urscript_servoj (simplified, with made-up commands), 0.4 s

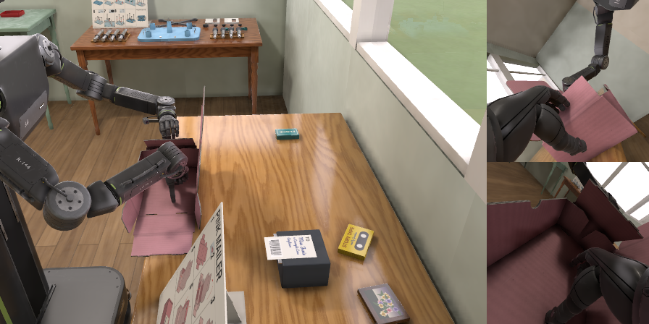R joints 46 24 -60 84 78 -66 -49, 485 -13 792, 0 1 -100, -3 100 1, 58, tips 13 -9 102, 13 86 104, 5 37 62, -9 34 55, -18 33 50. L joints 15 48 -30 90 140 -60 -97, 449 158 861, 13 -75 -65, -11 64 -76, 61, tips 12 -2 105, 18 -76 105, 4 -76 105, -10 -77 102, -23 -78 90. Torso joints 701. Base. Camera 664 -1099 1567, 3 85 -53, 100 -4 -1
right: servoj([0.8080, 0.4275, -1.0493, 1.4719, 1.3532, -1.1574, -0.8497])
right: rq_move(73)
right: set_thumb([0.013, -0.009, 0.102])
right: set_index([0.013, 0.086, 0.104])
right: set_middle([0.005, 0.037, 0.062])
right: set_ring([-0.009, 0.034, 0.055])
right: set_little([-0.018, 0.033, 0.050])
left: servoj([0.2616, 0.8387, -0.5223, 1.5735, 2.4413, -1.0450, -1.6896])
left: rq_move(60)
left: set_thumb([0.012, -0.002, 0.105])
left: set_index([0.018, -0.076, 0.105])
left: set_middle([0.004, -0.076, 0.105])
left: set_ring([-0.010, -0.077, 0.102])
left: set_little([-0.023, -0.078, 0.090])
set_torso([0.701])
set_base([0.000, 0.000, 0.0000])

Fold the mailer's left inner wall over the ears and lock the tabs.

right: servoj([0.8013, 0.4225, -1.0536, 1.4481, 1.3547, -1.1520, -0.8737])
right: rq_move(119)
right: set_thumb([0.006, -0.005, 0.102])
right: set_index([0.015, 0.076, 0.107])
right: set_little([-0.018, 0.033, 0.051])
left: servoj([0.3808, 0.7911, -0.6448, 1.5960, 2.2875, -0.9899, -1.5628])
left: rq_move(62)
left: set_thumb([0.013, -0.002, 0.105])
left: set_little([-0.023, -0.079, 0.090])
